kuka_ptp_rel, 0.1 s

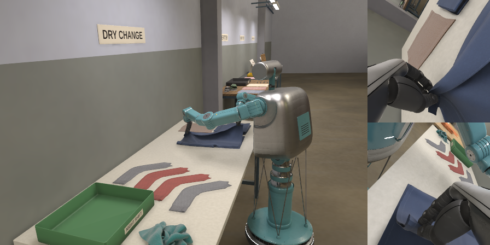R joints 75 39 -64 119 93 -75 -27, 383 -62 933, 0 0 -100, -19 98 0, 0, tips 13 32 124, 20 45 124, 8 48 125. L joints 78 20 -55 49 71 -55 -47, 718 166 868, 25 11 -96, -51 86 -3, 0, tips 18 -48 123, 21 -63 124, 4 -56 126. Torso joints 248. Base. Camera -788 1735 1539, 68 -69 -26, -72 -69 -5

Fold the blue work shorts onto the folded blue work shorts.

R: PTP_REL {A1 -1.42, A2 1.30, A3 -0.13, A4 -0.62, A5 -0.16, A6 0.63, A7 -2.39}
L: PTP_REL {A1 -0.07, A2 -0.80, A3 0.08, A4 -1.46, A5 0.09, A6 0.57, A7 -0.85}
